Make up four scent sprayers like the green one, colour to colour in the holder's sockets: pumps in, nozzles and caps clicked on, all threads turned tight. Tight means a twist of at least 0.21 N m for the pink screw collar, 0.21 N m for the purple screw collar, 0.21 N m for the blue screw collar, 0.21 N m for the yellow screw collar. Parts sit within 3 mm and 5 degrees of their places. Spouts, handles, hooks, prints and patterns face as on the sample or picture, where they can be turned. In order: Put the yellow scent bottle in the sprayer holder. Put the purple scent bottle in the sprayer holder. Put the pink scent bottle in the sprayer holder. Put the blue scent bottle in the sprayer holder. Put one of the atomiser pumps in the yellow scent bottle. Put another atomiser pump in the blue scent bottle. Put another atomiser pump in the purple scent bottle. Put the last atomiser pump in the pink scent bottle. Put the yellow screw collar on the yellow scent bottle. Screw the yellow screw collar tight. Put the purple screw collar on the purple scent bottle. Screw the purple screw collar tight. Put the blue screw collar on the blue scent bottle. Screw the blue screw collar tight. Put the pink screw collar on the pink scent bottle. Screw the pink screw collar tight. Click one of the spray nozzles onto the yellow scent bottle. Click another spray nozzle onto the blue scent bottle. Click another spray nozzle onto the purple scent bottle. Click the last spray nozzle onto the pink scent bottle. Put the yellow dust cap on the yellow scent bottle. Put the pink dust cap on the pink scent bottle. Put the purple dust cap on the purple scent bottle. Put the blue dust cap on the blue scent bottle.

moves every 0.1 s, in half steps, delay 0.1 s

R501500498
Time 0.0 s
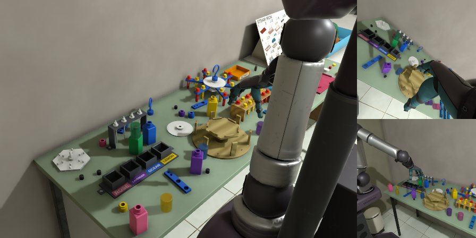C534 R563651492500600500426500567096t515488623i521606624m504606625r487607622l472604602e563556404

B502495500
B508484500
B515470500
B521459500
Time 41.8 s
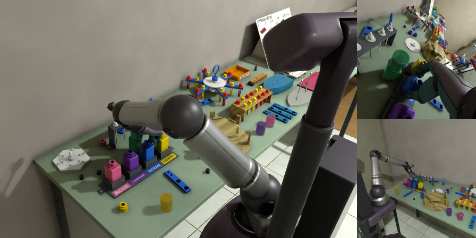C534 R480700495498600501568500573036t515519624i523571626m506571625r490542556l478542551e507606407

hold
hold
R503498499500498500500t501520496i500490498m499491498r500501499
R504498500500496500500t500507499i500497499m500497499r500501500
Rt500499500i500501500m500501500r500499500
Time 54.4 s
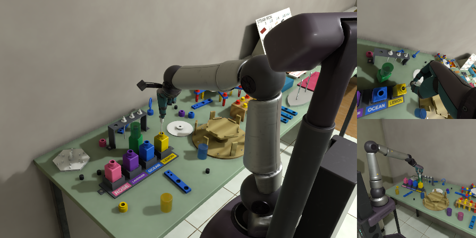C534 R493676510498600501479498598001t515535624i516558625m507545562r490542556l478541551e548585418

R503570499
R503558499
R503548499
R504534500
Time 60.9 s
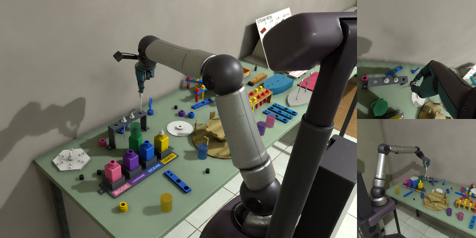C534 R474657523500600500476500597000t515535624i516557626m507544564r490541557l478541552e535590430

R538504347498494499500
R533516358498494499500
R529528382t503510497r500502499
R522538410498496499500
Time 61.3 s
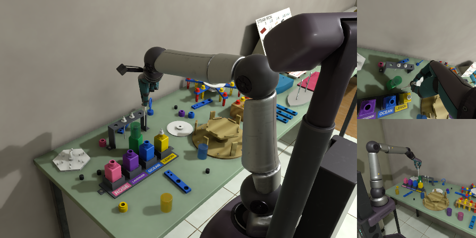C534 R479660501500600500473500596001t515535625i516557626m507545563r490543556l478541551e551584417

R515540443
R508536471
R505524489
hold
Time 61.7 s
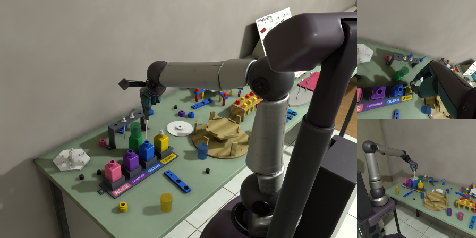C534 R480665495500600499472501596001t516535625i516557626m507545563r490543556l478541551e554584416

R503504499
hold
R503500499
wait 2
R502506501502500501500
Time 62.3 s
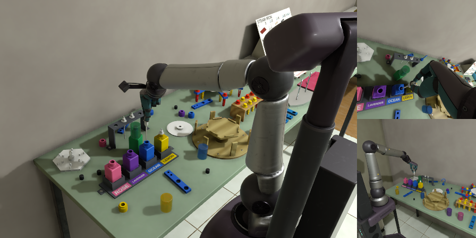C534 R480666495500600499472501596001t516535625i516557626m507545563r490543556l478541551e554584416

R504518502
R504536500504500500500
R505554498504500500500
R503570497
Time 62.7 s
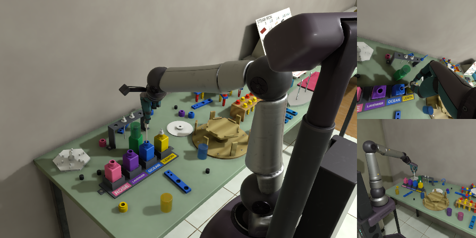C534 R480670495500600501472499596001t516535625i516557626m507545563r490543556l478541551e553584416

R503578499
R503576499
R503570499
R503558499
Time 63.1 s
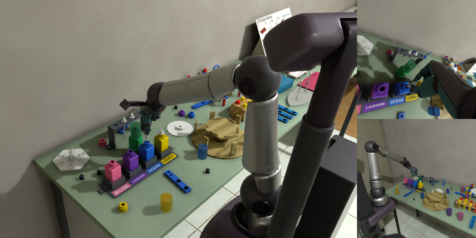C534 R480683495500600501472499596001t516535625i516557626m507545563r490543556l478541551e546585417

R503548499
R502534501
R502522501
R504512500
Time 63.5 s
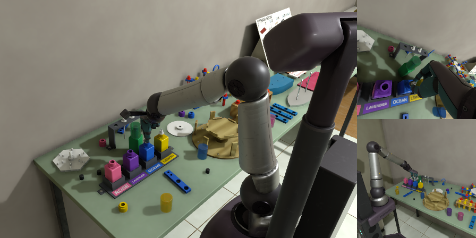C534 R480690495500600501472499596001t516535625i516557626m507545563r490543556l478541551e542586418

hold
hold
hold
R502498501500498500500t500508498i501493498
R502498501500496500500t500503499i500498499
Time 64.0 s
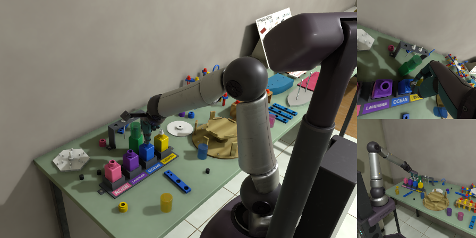C534 R480690495500600501472499596001t516535625i516557626m507545563r490543556l478541551e541586418

Rt500499500i500501500
Rt501497500i500503500
R503488499t501495500i500505500
R501472503500502500500t500492499i499509499m500499505r500498504l500500503
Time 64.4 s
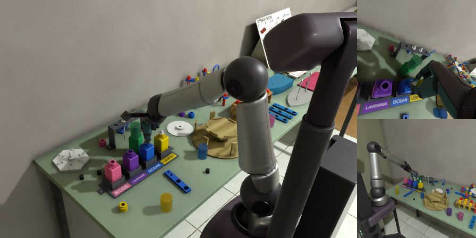C534 R480690495500600501470499596004t515533625i516559626m507545563r490543556l478541551e542586418

R494452519t500496500i499506500m500499504r500499503l500499503
R486440540500500500500t499498500m500499508r500498507l501498506
R471446575500496500500m500500504r500499504l500499504
R458460606500492500500t500501500m499501504r500500504l500500503
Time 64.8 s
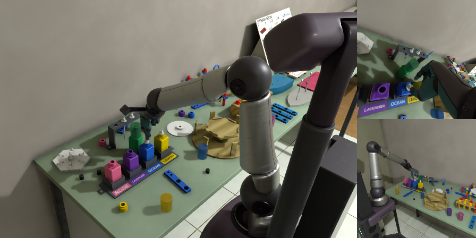C534 R479683499500600502471499596012t515527625i515566626m507543569r490541561l478540555e543586420

R446478631497490501500m499500502r500500502l500500502
R441492642497490501500m500500502r500500502
R444502639499490502500m500500502r500500502
R450508626499492502500m500500502r500500502l501500501
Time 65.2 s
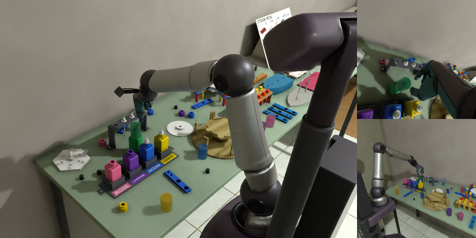C534 R470679519500600500466500594012t515528624i515566626m506543572r490541564l478540558e532592434

R461518605499492502500m500500502r500499501
R468524582r500499501
R481530551l500499501
R491528527502498501500
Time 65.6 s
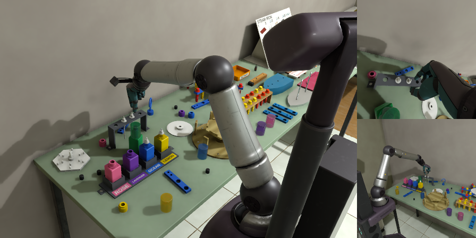C534 R462683537500600499462501593011t515528624i515566626m506543574r490540566l479539559e526600447

R498520510
hold
hold
hold
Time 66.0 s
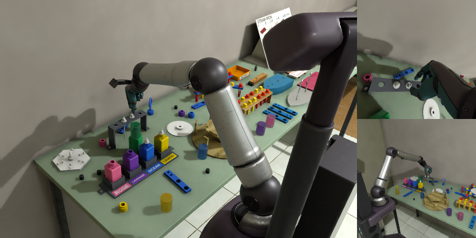C534 R462686538500600500462500592011t515528624i515566626m506543574r490540566l478539560e525601448

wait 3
R503506499
R503516499
R503528499
R503534499
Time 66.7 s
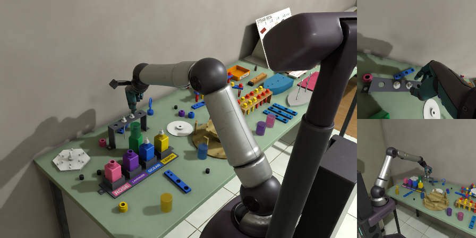C534 R462687538500600500462500592011t515528624i515566626m506543574r490540566l478539560e524602448

R503530499
R503522499
hold
hold
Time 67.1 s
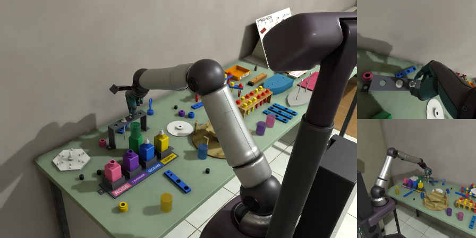C534 R462692538500600500462500592011t515528624i515566626m506543574r490540566l478539560e523603449

hold
hold
Rt500505500i501493500
hold
Rt500505500i501493500
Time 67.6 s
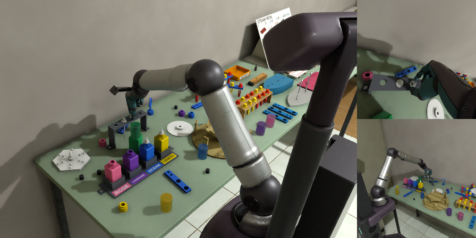C534 R462692538500600500462500592005t515532624i516560626m506544574r490540566l478539560e523603449

Rt500505500i501493500
Rt500504500i501493500
Rt500501500i500496499
R501500498t500505498i500493497m500500499r500500499l500500499
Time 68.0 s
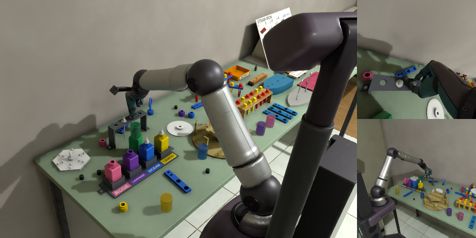C534 R462692538500600500462500592002t515533625i516557627m506544574r490540566l478539560e523603449

Rt501510497i501491496m500500497r500500497l501500497
R501492498
R502476501t501511497i502490497m500500497r500500497l501501497
R502448501m500500497r500500497l501501497
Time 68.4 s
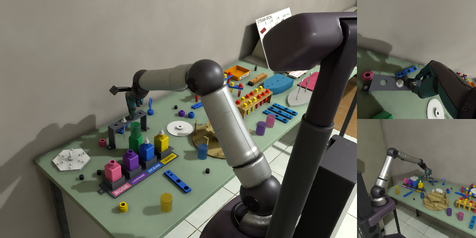C534 R462691538500600500462500592001t515534625i516556626m506544571r490540563l479539557e523603449

R502416501t501510497m500500497
R503386497t500509497m500500497r500500497l500500498
R502362494m500500497r500500497l500500498
R505360472
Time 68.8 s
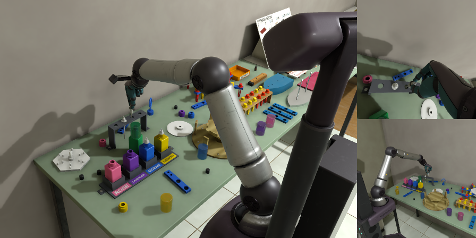C534 R462676538500600500462500592001t515535624i517556626m507544567r490540560l479540554e527599446

R506372438497498501500t501509497m500500497r500501497l500501498
R511400396
R514432363500496500500
R515462339500494500500m500501498r499501499l500501499
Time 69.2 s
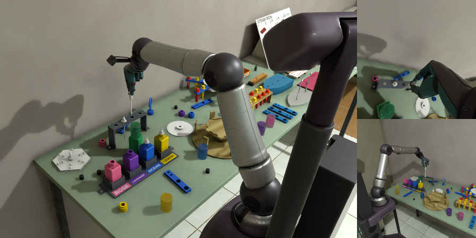C534 R463658525499600500461500592001t515534624i517556626m507544565r490541557l479541552e535591435

R517482329
R517498329498494499500
R516512336r500502499
R514524356498496499500
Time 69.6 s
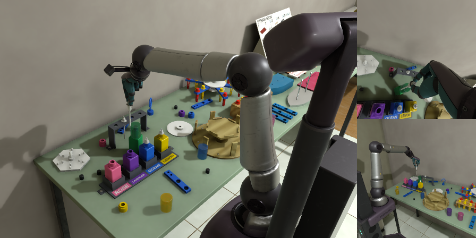C534 R465656497499600500458500591001t515534624i517556626m507545563r490542556l478541551e548585421

R513538384
R510544420500498500500
R507544453
R505534478
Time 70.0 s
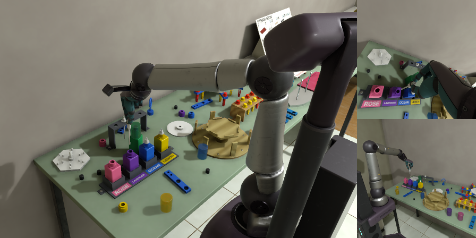C534 R466663482499600500457500590001t515534624i517556626m507545563r490543556l478541551e555584416

hold
hold
hold
hold
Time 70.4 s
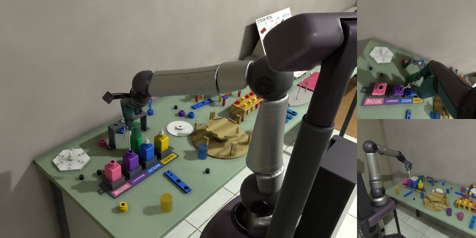C534 R466665481500600500457500590001t515534624i517556626m507545563r490543556l478541551e554584416

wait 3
R504508502502500501500
R503518503504500502500
R504536502506500502500t502509498
R504552500506500502500
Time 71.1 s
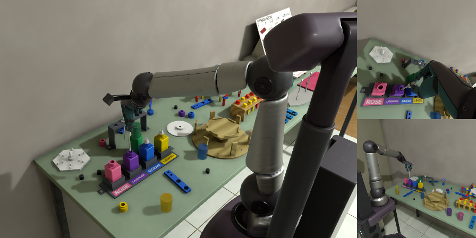C534 R466669481499600502457498590001t516534624i517556626m507545563r490543556l478541551e554584417

R503568497
R503578497
R503578499502500501500
R504572500
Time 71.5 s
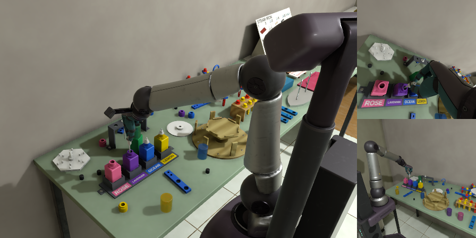C534 R466681481498600503457496590001t516534625i517556626m507545563r490543556l478541551e549585417

R504558500
R504546500
R502534501
R502524501
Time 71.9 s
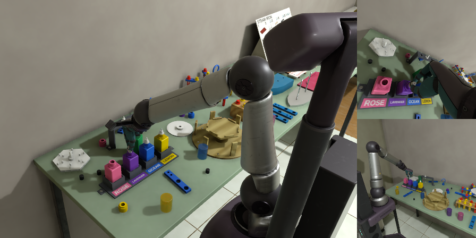C534 R467689481498600503457496590001t516534625i517556626m507545563r490543556l478541551e543586418

hold
R503504499
hold
hold
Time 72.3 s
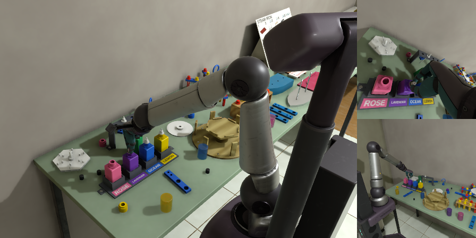C534 R467690481498600503457496590001t516534625i517556626m507545563r490543556l478541551e542586418

R502498501500498500500t500505499i500495499
R502498501500496500500t500499500i500499500
Rt500498500i500502500
R502498501t500496500i500504500
R502486501t500492500i499510499m500500502r500499502l500499501
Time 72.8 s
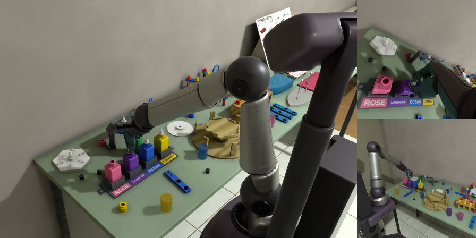C534 R466690481499600503456496590004t516532625i516558626m507545563r490543556l478541551e542586418

R502472505500502500500t500493500m500500504r500497503l501497503
R496456526t499498500i499505499m500499504r500499505l501498505
R490448554498502499500m500499507r500499503l500499503
R481452592m500500504r500501505l500500502
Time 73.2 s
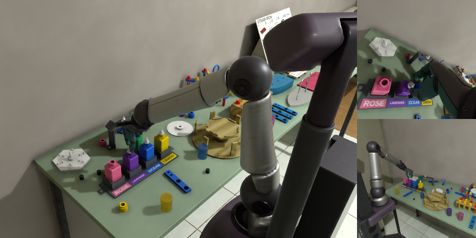C534 R466685484499600503456496590013t515527625i515566625m507544568r490541560l479539555e544586419

R472464625496498498500m500501504r500499505l500501503
R467478647m500500502r500499505
R465490657496496498500m499500502l500501503
R467498653m499500502l500500502
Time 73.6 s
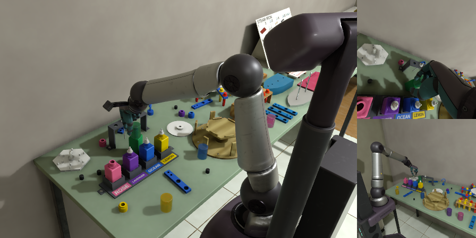C534 R461680502500600502456499590012t515528625i515566625m507544572r490540565l478540558e536590430

R471506642497496501500
R477514618m500500502
R482520594499498502500l501499500
R488524560
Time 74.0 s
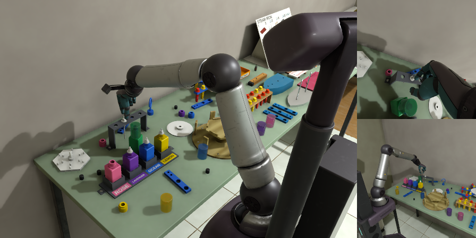C534 R456681525500600500454500589012t515528625i515566625m506544574r490540566l478540559e529597445

R495526533
R499518513500500500500
R500510504
hold
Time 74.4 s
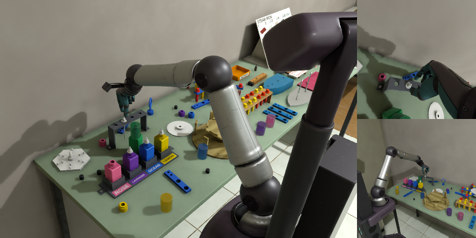C534 R455685531500600499454501589012t515528625i515566625m506544574r490540566l479539559e527600448

hold
hold
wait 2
R503508499
R503518497
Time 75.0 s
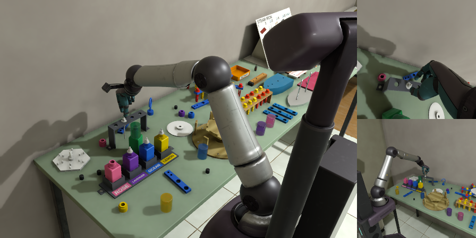C534 R455686531500600499454501589012t515528625i515566625m506544574r490540566l479539559e527600449

R503528497
R503532499502500501500
R503530499
R502522501
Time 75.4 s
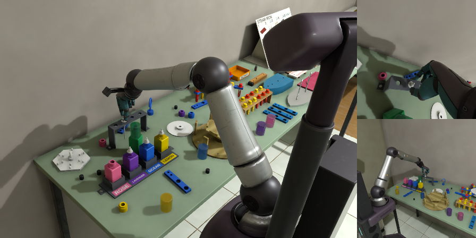C534 R455691531500600500454500589012t515528625i515566625m506544574r490540566l479539559e525601449

R503512499
hold
hold
hold
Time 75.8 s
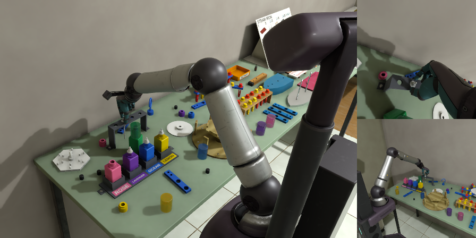C534 R455692530500600500454500589012t515528625i515566625m506544574r490540566l479539559e525602449

Rt500506500i500495500
hold
Rt500506500i500495500
Rt500506500i500495500
Rt500506500i501495500
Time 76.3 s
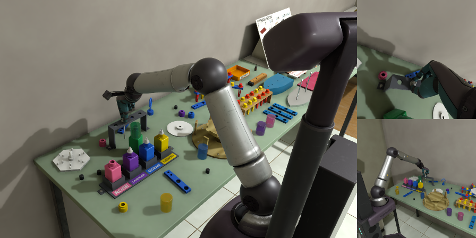C534 R455692530500600500454500589002t515535625i516560626m506544574r490540566l479539559e525602449

Rt500506500i501495500
Rt500504499i500497499
Rt501508497i501492497m500500498r500501498l500501498
R502498501t501510496i501491496m500500497r500500497
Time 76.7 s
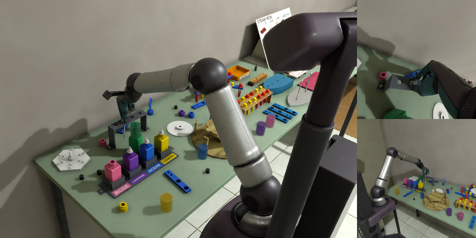C534 R455692530500600500454500589000t515536625i516559626m506544573r490540565l479539558e525602449

R502486501t501511496i502489497l501500497
R503468499m500500497r500500497l501500498
R503440499m500500497r500500497l501500498
R503414499m500500497r500500497l500500498
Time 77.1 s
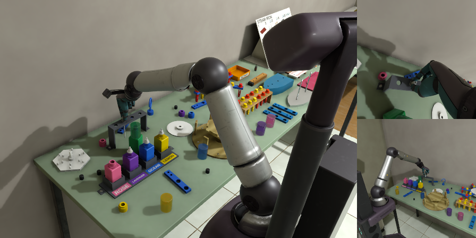C534 R455687531500600500454500589000t515537625i516558626m506544570r490540562l479540555e526601448

R503390499
R502378494m500500497r500500497l500500498
R501386472
R500406444m500500497r500501497l500501498
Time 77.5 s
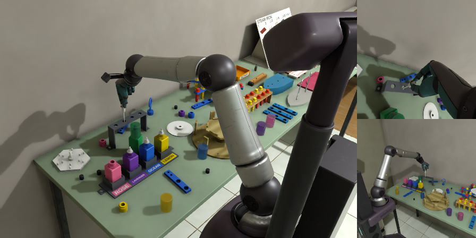C534 R455669529500600500454500589000t515537625i516558626m506544567r491540559l479540553e531597445

R499432404498498499500
R500454374m500500497l500501498
R499472352500496500500r499501499
R499484341
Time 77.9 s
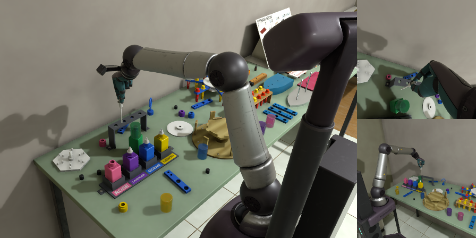C534 R454662512500600500453500588000t515537625i516558626m506544564r490541557l479541551e537590434

R498494337
R500498338498498499500m500501499r500502499l500501500
R501502347498498499500
R500506359
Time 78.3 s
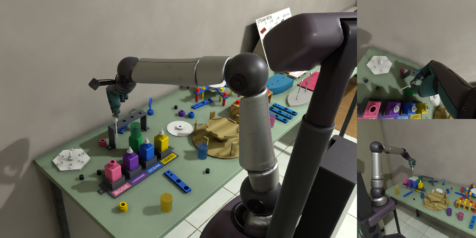C534 R453661483500600500452500588000t515537625i516558626m506545563r490543556l478542551e545586422

R500510379500498500500
R501514403
R503518434500498500500
R503522462
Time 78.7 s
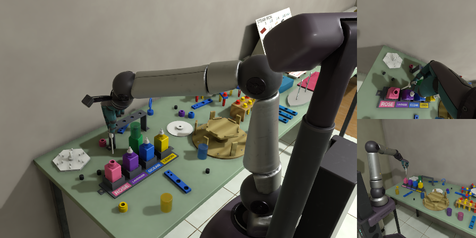C534 R453663468500600501451499587000t515537625i516558626m506545563r490543556l478542551e549585418

R502518484
hold
hold
hold
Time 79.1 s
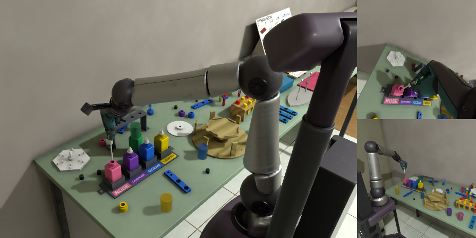C534 R453666466500600500451500587000t515537625i516558626m506545563r490543556l478542551e549585417

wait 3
R502506501501500503500
R502516501503500503500
R504536500507500505500t502510497
R506552496507500505500
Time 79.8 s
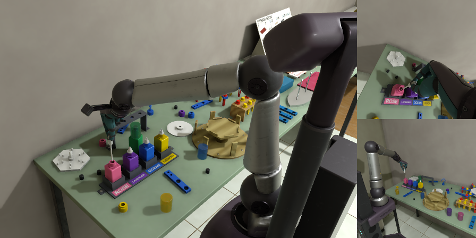C534 R453668467499600502451498587000t515537625i516558626m506545563r490543556l478542551e549585417

R506568496
R505578498
R504578500502500501500
R504570500
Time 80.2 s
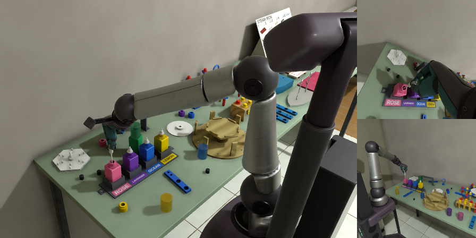C534 R453678466497600504451495587000t516537625i516558626m506545563r490543556l478542551e544586418

R503558499
R504546500
R503534499
R504524500
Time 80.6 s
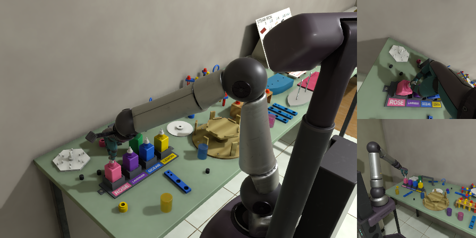C534 R453688466497600504451495587000t516537625i516558626m506545563r490543556l478542551e540587418

hold
hold
hold
hold
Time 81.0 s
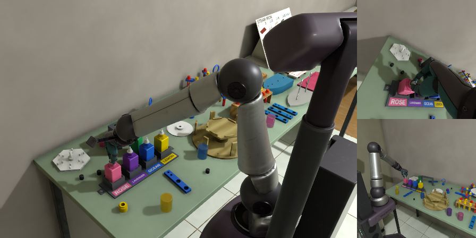C534 R453690466497600504451495587000t516537625i516558626m506545563r490543556l478542551e538587418

R502498501500498500500t500505499i500495498
R502498501500496500500t499500500i500499500
Rt500498500i500502500
R502496501t500496500i500504500
R502484501500500500500t500492499i499508499m500500502r500499502l500499501
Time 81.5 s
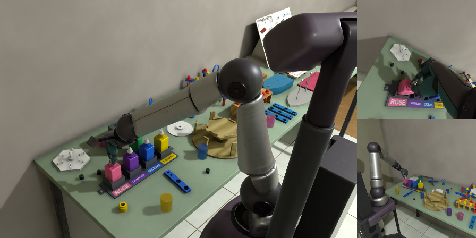C534 R453690466497600504449495586005t515533625i516561626m506545563r490543556l478542551e539587418

R502472501500504500500m500498507r500500504l500500503
R504462500t500496500i499504500m500499505r500499503l500499503
R504460500t500499500m500499507r500498506l501498506
R504470500i500499500m500500505r500498505
